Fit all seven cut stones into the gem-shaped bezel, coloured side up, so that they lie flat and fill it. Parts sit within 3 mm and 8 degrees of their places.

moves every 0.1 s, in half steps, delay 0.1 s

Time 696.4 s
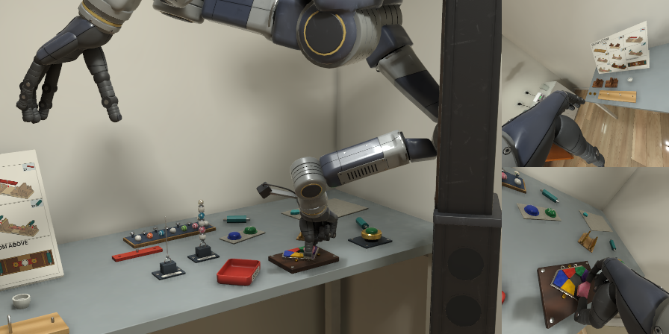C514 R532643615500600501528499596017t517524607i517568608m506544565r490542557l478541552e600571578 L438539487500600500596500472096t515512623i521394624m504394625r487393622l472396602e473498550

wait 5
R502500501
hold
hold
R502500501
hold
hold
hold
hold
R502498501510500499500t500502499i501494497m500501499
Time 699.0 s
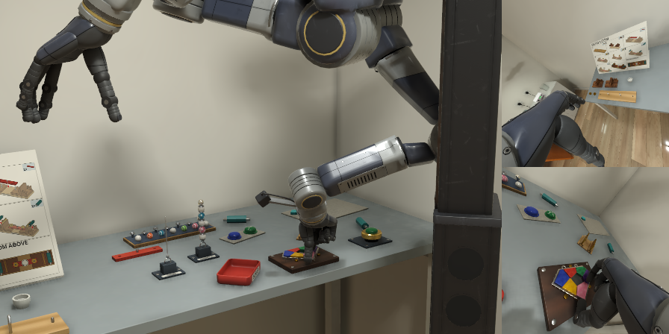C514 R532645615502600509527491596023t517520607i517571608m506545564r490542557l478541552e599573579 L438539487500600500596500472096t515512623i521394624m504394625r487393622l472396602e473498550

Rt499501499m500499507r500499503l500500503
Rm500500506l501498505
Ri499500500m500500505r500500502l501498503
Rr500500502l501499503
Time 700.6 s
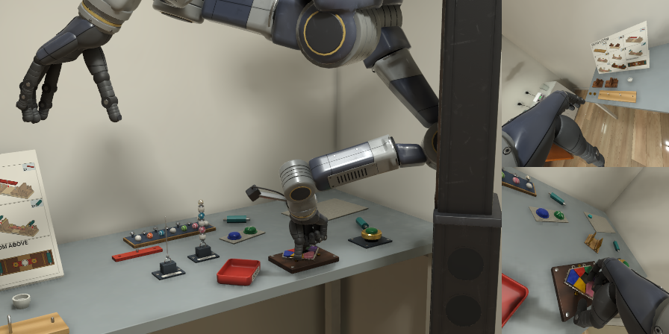C514 R526644612500600500527500596023t516521606i516573608m506544574r490540566l479539560e595575579 L438539487500600500596500472096t515512623i521394624m504394625r487393622l472396602e473498550

R502508501
hold
R506502499
R507502497
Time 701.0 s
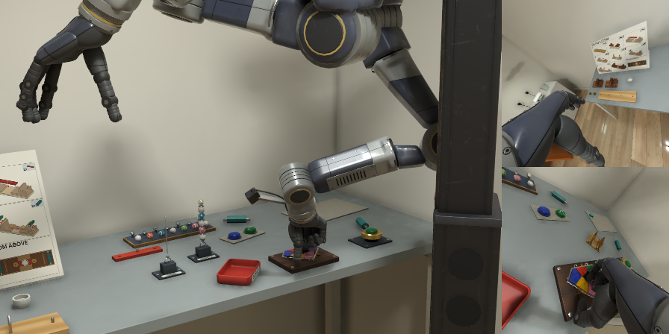C514 R525645612500600500527500596023t516521606i516573608m506544574r490540566l479539560e595575579 L438539487500600500596500472096t515512623i521394624m504394625r487393622l472396602e473498550

R505500496
R504498498
hold
hold
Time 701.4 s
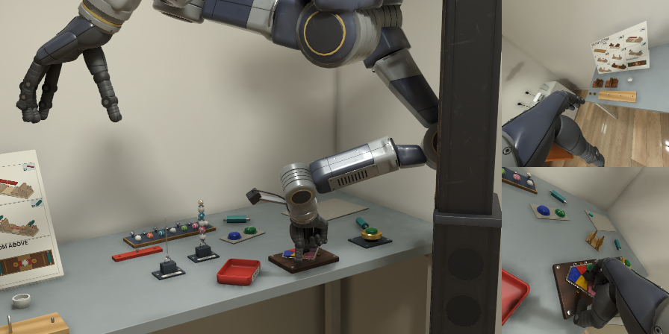C514 R526645612500600500527500596023t516521606i516574608m506544574r490540566l479539560e595575579 L438539487500600500596500472096t515512623i521394624m504394625r487393622l472396602e473498550

R503494499
R503488502
R511484509
R519482514
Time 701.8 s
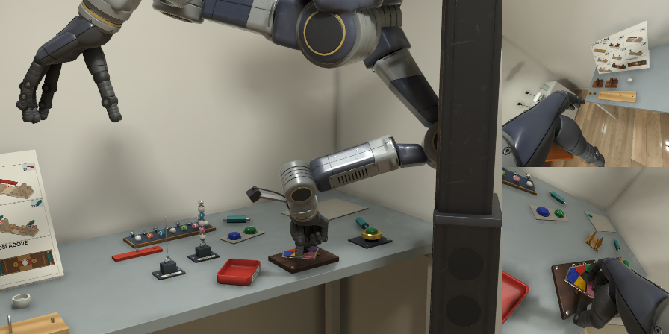C514 R526643612500600500527500596023t516521606i516573608m506544574r490540566l479539560e595575579 L438539487500600500596500472096t515512623i521394624m504394625r487393622l472396602e473498550

R522486514
R517490511
R509494508
R505496503
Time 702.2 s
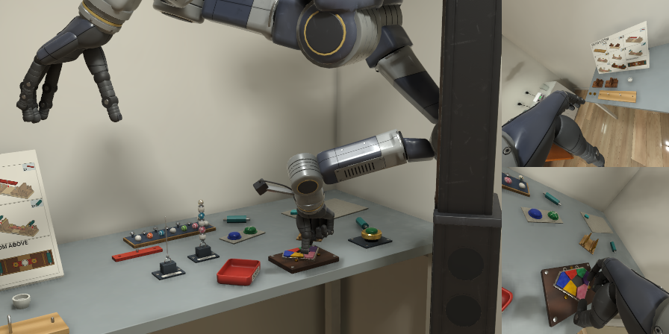C514 R530641615500600500527500596023t516521606i516573608m506544574r490540566l479539560e599572578 L438539487500600500596500472096t515512623i521394624m504394625r487393622l472396602e473498550

hold
hold
R502500501
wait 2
R502490501t500501500
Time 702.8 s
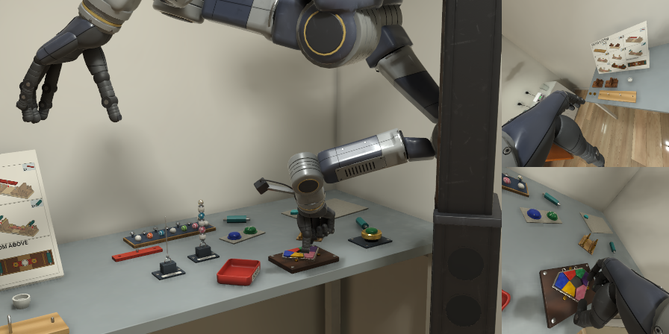C514 R530640615500600500527500596023t516521606i516573608m506544574r490540566l479539560e599572578 L438539487500600500596500472096t515512623i521394624m504394625r487393622l472396602e473498550

R502482504t501504500i501496499r500500499l500500499
R501474517500498500500t500502500i500498500r499500500l500499500
R502470534500496500500t501504499i501495499m500500499r500500499l500500499
R501468555500492500500t500499500i500500501m500500501r500500501l501500500
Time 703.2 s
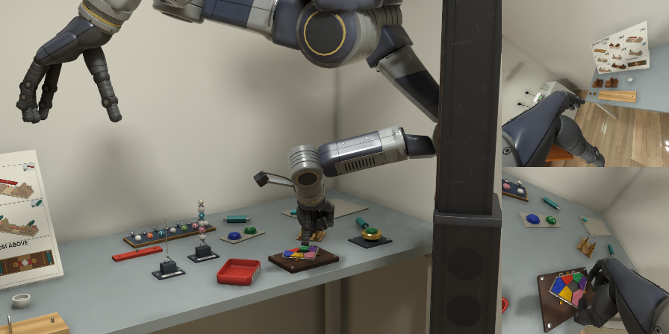C514 R530636618500600500526500597019t517523606i517571607m506544574r490540565l478539559e600571578 L438539487500600500596500472096t515512623i521394624m504394625r487393622l472396602e473498550

R501470571500490500500t500499500
R500472584500488500500i500502500m500500501
R500474594500484500500
R500480599502482501500
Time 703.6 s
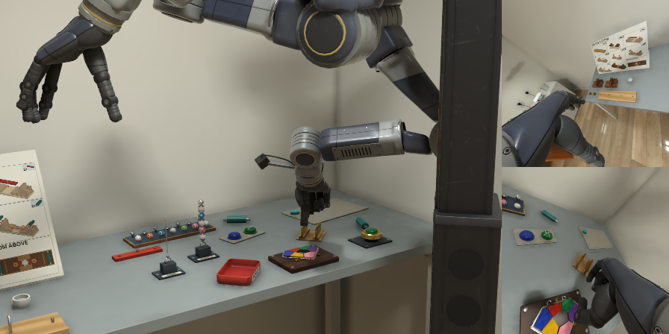C514 R530630634500600500518500598020t517523606i517571608m506544575r490540566l479539559e600572579 L438539487500600500596500472096t515512623i521394624m504394625r487393622l472396602e473498550

R499486600502484501500
R501492602500484500500
R501496602500482500500
R501500602502482501500
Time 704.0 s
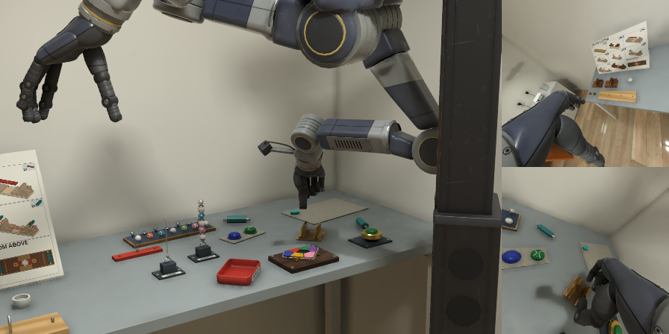C514 R530627656500600499505501600020t517522606i517571607m506544575r490540566l479539559e594577583 L438539487500600500596500472096t515512623i521394624m504394625r487393622l472396602e473498550

R501504602502482501500
R502510600501482498500
R501516597501482498500
R499522596502484501500
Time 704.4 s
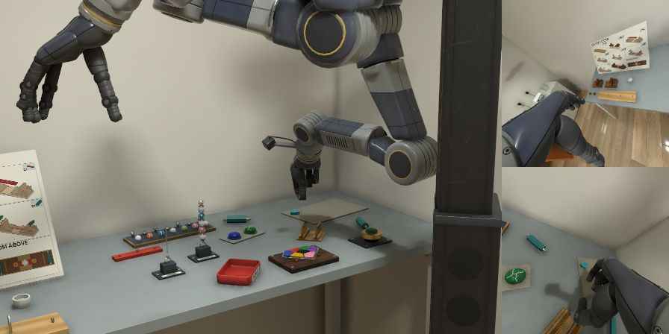C514 R529629679500600499491501600020t517522606i517571607m506544575r490540566l479539559e582584590 L438539487500600500596500472096t515512623i521394624m504394625r487393622l472396602e473498550

R500526594502486501500
R502530584500486500500
R501532571501488498500
R501530552503492499500
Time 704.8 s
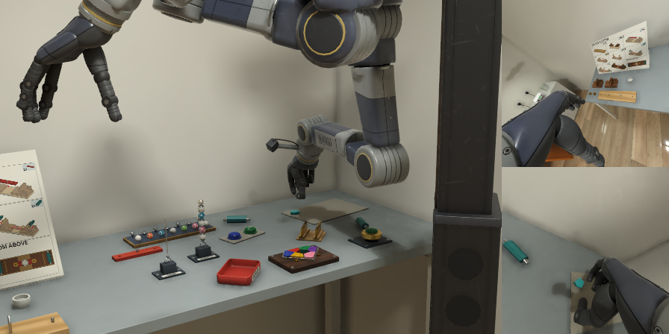C514 R529635699499600499480501598020t517522606i517571607m506544575r490540566l479539559e568589601 L438539488500600500596500472096t515512623i521394624m504394625r487393622l472396602e473498550

R501526536
R504522521500498500500
R501518510
R501512503
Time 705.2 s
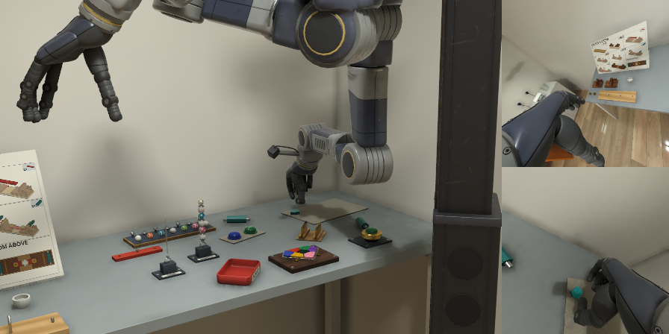C514 R529640706500600500477500597020t517522606i517571607m506544575r490540566l479539559e561589607 L438539488500600500596500472096t515512623i521394624m504394625r487393622l472396602e473498550

R503508499
hold
R501502498
hold
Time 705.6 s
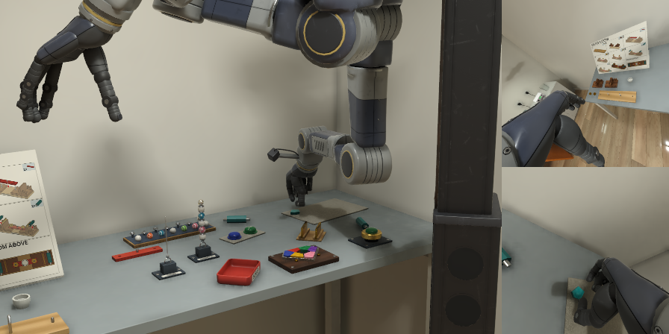C514 R529642707500600500477500597020t517522606i517571607m506544575r490540566l479539559e561589608 L438539488500600500596500472096t515512623i521394624m504394625r487393622l472396602e473498550

hold
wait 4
R504504498
R505512496500502500500
R504522498
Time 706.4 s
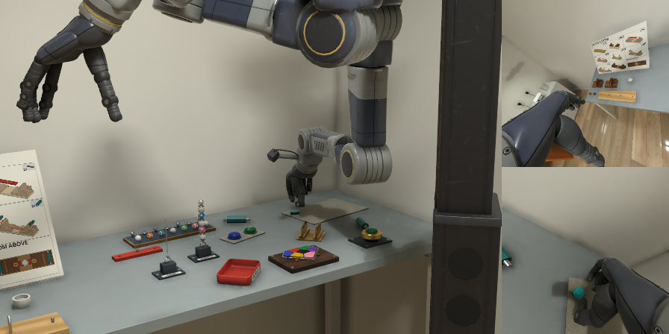C514 R529643707500600500477500597020t517522606i517571607m506544575r490540566l479539559e561589608 L438539488500600500596500472096t515512623i521394624m504394625r487393622l472396602e473498550

R501528498
R501524498
R503516499
R502510501
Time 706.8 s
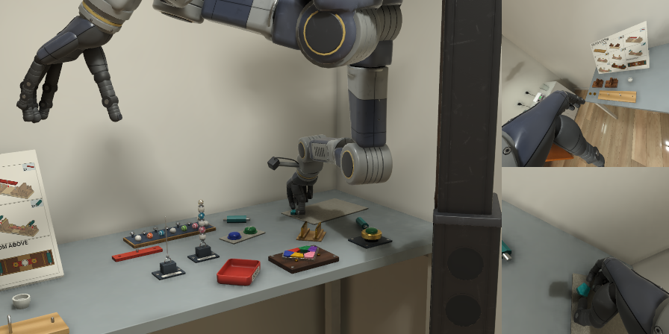C514 R529648706500600500478500598020t517522606i517571607m506544575r490540566l479539559e561589608 L438539488500600500596500472096t515512623i521394624m504394625r487393622l472396602e473498550

hold
R501502498
Rt501504500i500497501
Rt501505500i500496501
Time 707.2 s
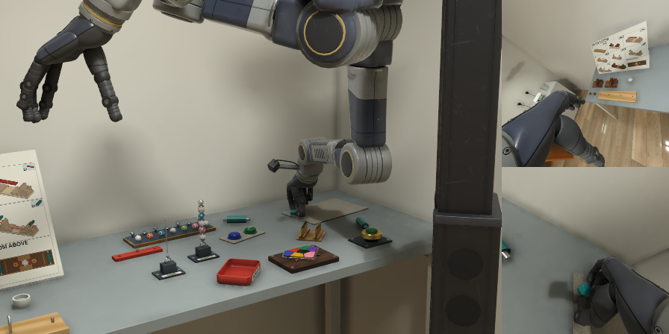C514 R529649706500600500478500598020t517522606i517570607m506544575r490540566l479539559e561589608 L438539487500600500596500472096t515512623i521394624m504394625r487393622l472396602e473498550

hold
Ri500496501
Ri500496501
Rt500502501i501496501
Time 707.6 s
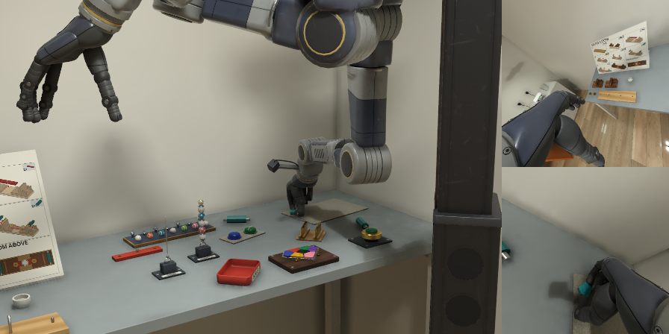C514 R529649707500600500478500598013t518527606i517567607m506544575r490540566l479539559e561589608 L438539488500600500596500472096t515512623i521394624m504394625r487393622l472396602e473498550

Rt500503500i501495500
Rt500499500i500499500
Rt500501499i500498499m500500498r500501498l500500499
Rt500503499i500497499m500500497r500500497l500500497
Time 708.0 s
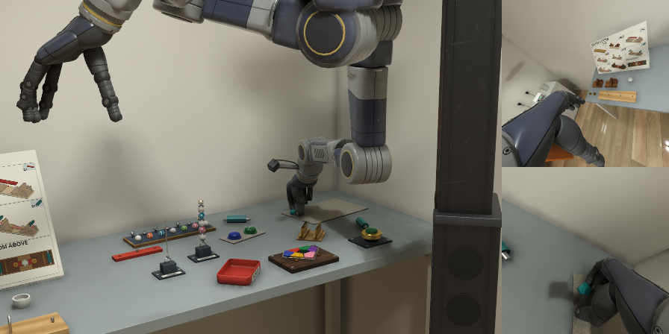C514 R529649707500600500478500598011t517527606i518563607m506544575r490540566l479539559e561589608 L438539487500600500596500472096t515512623i521394624m504394625r487393622l472396602e473498550

Rt500504499m500500497
R502498497i500496499m500500497r500500497
R504494498t501503499m500500497r500500497l500500498
R503488499m500500497r500500497l500500498
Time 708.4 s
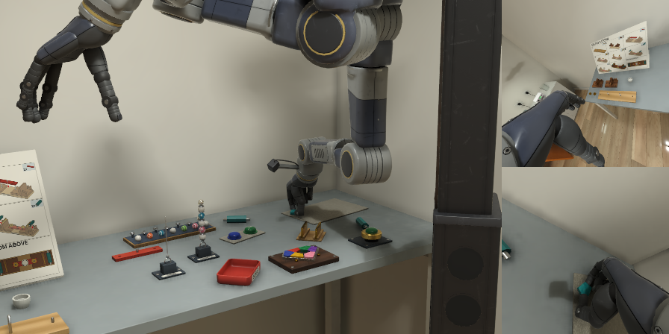C514 R529649706500600500478500598009t517529606i518563607m507544571r490540563l479539556e561589608 L438539487500600500596500472096t515512623i521394624m504394625r487393622l472396602e473498550

R503484499t500502499i500497499m500500497r500501498l500501498
R501488498
R501492498
hold
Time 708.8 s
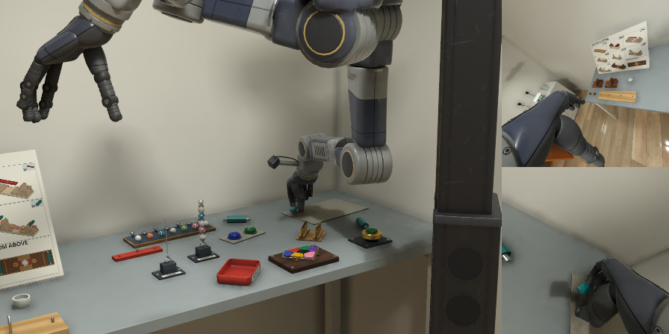C514 R529647706500600500478500598009t518529606i518563608m507544567r490541560l479540554e561589608 L438539488500600500596500472096t515512623i521394624m504394625r487393622l472396602e473498550

hold
hold
R501490498
R502480497
R501472491500492500500
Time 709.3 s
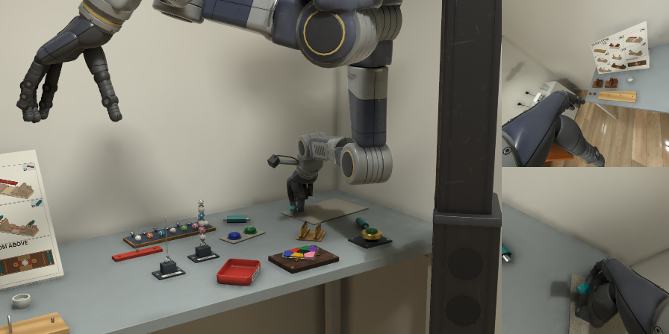C514 R529646706500600500478500598009t518529606i518563608m507544567r490541560l479540554e561589607 L438539488500600500596500472096t515512623i521394624m504394625r487393622l472396602e473498550

R500468486500484500500
R500468477500476500500
R501472468500472500500
R502474459500468500500
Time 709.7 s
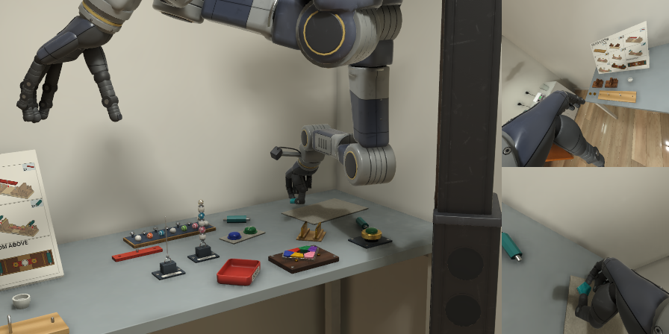C514 R529639703500600500467500594009t518529606i518563608m507544567r490541560l479540554e563589605 L438539488500600500596500472096t515512623i521394624m504394625r487393622l472396602e473498550

R501476453500464500500
R501482453499462502500
R501486453499462502500
R500488455500462500500m500500501
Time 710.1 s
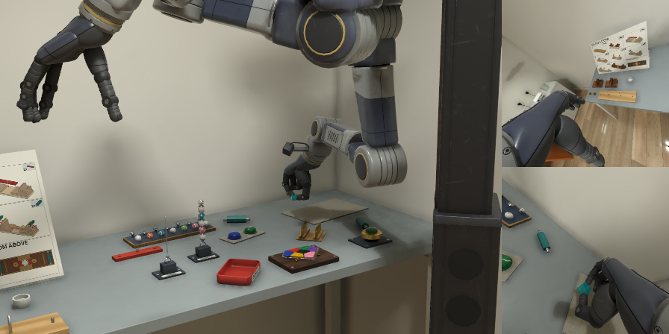C514 R529634694500600500444500583009t518529606i518563608m507544567r490541560l479540554e568589600 L438539487500600500596500472096t515512623i521394624m504394625r487393622l472396602e473498550

R498488454500462500500
R500490455499462502500l500500501
R502492454499462502500
R500494455500462500500
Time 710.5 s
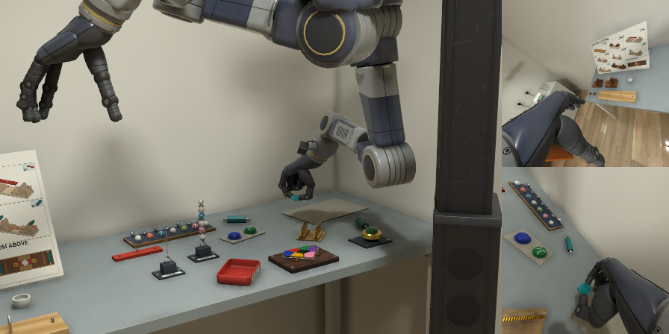C514 R528632684500600500422500563009t518529606i518563608m507544568r490541560l479540554e571588596 L438539488500600500596500472096t515512623i521394624m504394625r487393622l472396602e473498550

R500496455500462500500
R500494458500464500500
R500494458498464499500
R500496458498462499500
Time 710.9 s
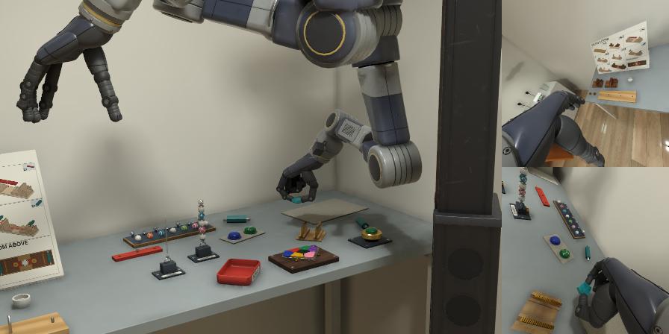C514 R528631674500600501408499538009t518529606i518563608m507544568r490541560l478540555e574587594 L438539487500600500596500472096t515512623i521394624m504394625r487393622l472396602e473498550

R500498458499462502500
R500498458499462502500
R500498458500462500500
R501498456500464500500
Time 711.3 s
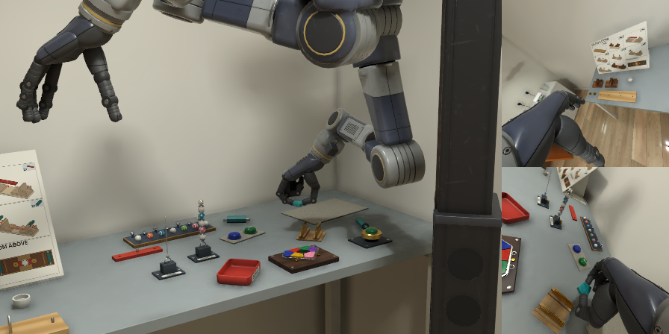C514 R527630665500600500401499510009t518529606i518563608m507544568r490541560l478540555e575586593 L438539487500600500596500472096t515512623i521394624m504394625r487393622l472396602e473498550

R501498456498464499500
R500498458498462499500
R500500458500462500500
R500502458499464502500
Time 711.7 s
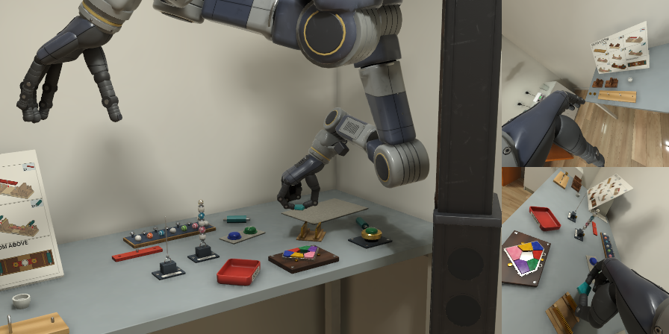C514 R527630655500600500402500481009t518529606i518563608m507544568r490541560l478540555e577586593 L438539487500600500596500472096t515512623i521394624m504394625r487393622l472396602e473498550

R500502455499462502500
R500502455498462499500
R500502455498462499500
R501504456500464500500
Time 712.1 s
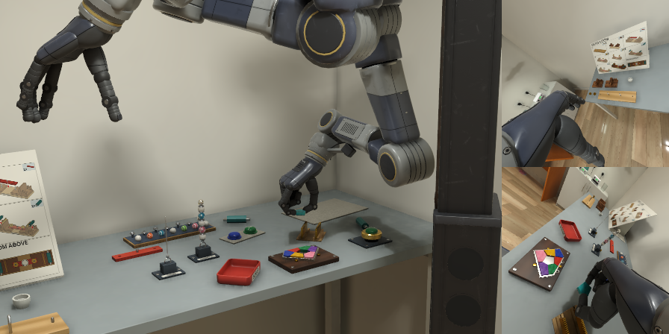C514 R527630646500600500411500454009t518529606i518563608m507544568r490541560l478540555e579586593 L438539487500600500596500472096t515512623i521394624m504394625r487393622l472396602e473498550

R501504453500464500500
R502506452500462500500
R502508452500462500500
R500512451500462500500
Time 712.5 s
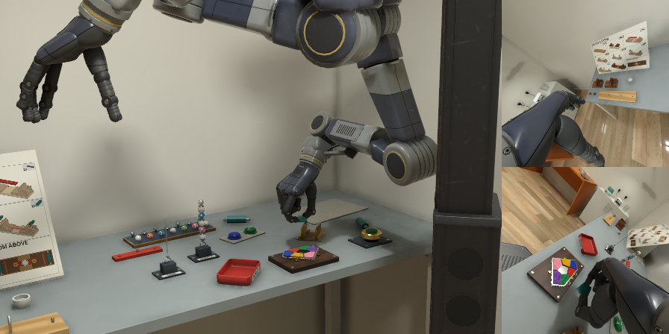C514 R527632636500600500428500431009t518529606i518563608m507544568r490541560l478540555e583585593 L438539487500600500596500472096t515512623i521394624m504394625r487393622l472396602e473498550

R499514452499464502500
R500518455499468502500
R501522461500472500500
R502524471500478500500
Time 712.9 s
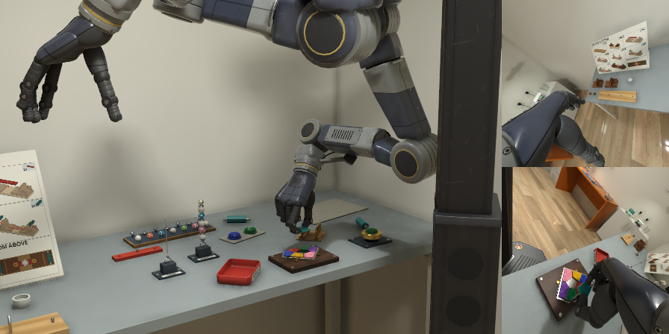C514 R526635625500600500449500414009t518529606i518563608m507544568r490541560l478540555e587584594 L438539487500600500596500472096t515512623i521394624m504394625r487393622l472396602e473498550

R501526479500486500500
R500524488500492500500
R501520494
R501514498
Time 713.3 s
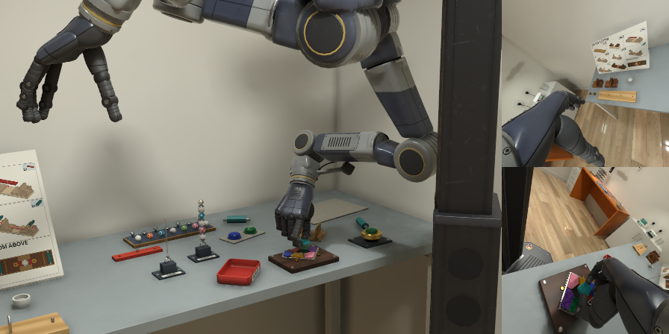C514 R526641620500600500460500408009t518529606i518563608m507544568r490541560l478540555e588583596 L438539487500600500596500472096t515512623i521394624m504394625r487393622l472396602e473498550

R502508501
R502504501
hold
R501502498
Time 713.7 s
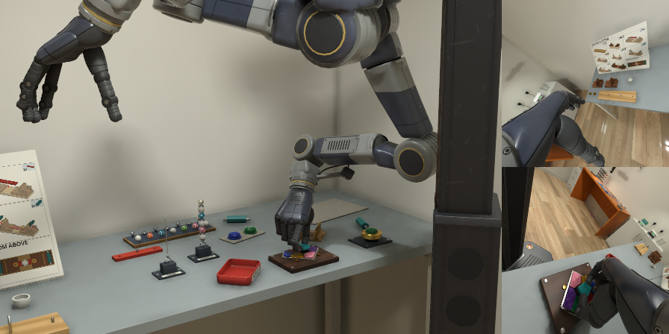C514 R526643620500600500460500408009t518529606i518563608m507544568r490541560l478540555e588584596 L438539487500600500596500472096t515512623i521394624m504394625r487393622l472396602e473498550

hold
hold
hold
R502498501
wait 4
R503500499500504500500
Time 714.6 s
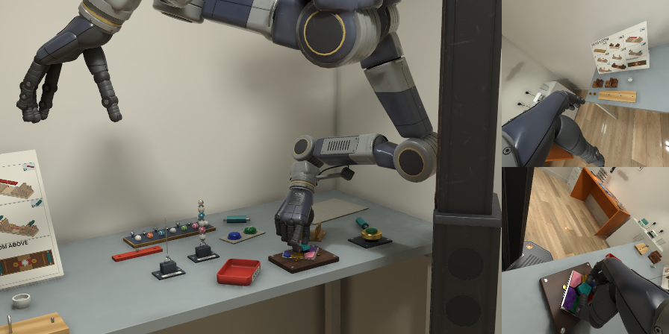C514 R526643620500600500460500408009t518529606i518563608m507544568r490541560l478540555e588584596 L438539487500600500596500472096t515512623i521394624m504394625r487393622l472396602e473498550

R503502502500506500500
R502504501
hold
R503502499
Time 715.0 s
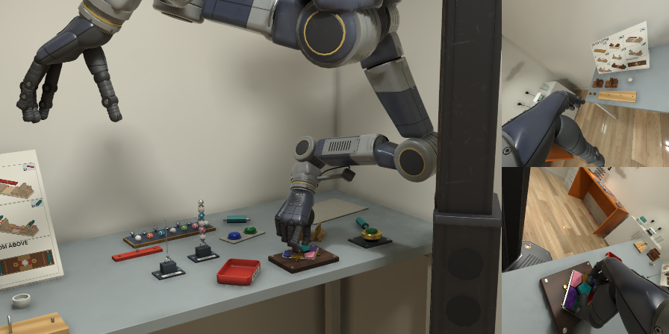C514 R526644620500600500458500409009t518529606i518563608m507544568r490541560l478540555e588583595 L438539487500600500596500472096t515512623i521394624m504394625r487393622l472396602e473498550

Rt499501499i500498499
Rt500501500i500499500
Rt500499500i500501500
Rt500497500i500502500
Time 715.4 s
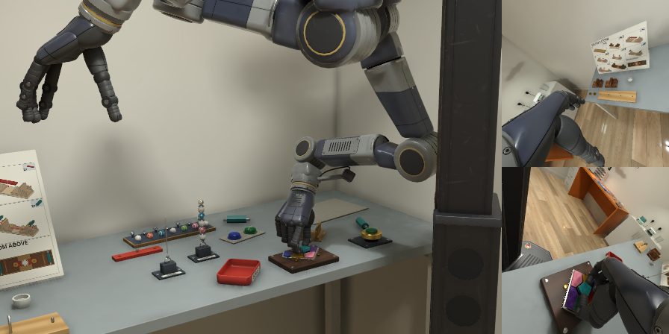C514 R526644621500600500458500409010t518529607i518564608m507544568r490541560l478540555e588583595 L438539487500600500596500472096t515512623i521394624m504394625r487393622l472396602e473498550

Rt500496500i500503500
hold
Ri500502500m500500502r500500502l500500501
Rm500500504l500499503
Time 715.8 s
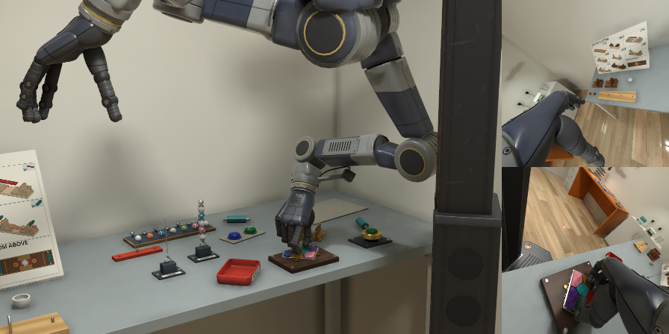C514 R526644620500600500458500409015t518525607i517567608m507544568r490541560l478540555e588583595 L438539487500600500596500472096t515512623i521394624m504394625r487393622l472396602e473498550

Rm500500505
Rr500500502l501499503
hold
Rm500500501r500500502
Rr500500502l500500501
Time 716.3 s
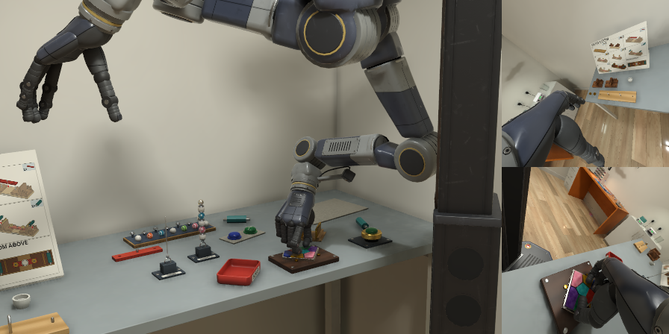C514 R526644620500600500458500409016t518525607i517568608m507544574r490541564l479539559e588583595 L438539487500600500596500472096t515512623i521394624m504394625r487393622l472396602e473498550

hold
R501492498r500500502e493502496
R500484500t499497500i499504500
R502472501t499494500i499507499
R503462502
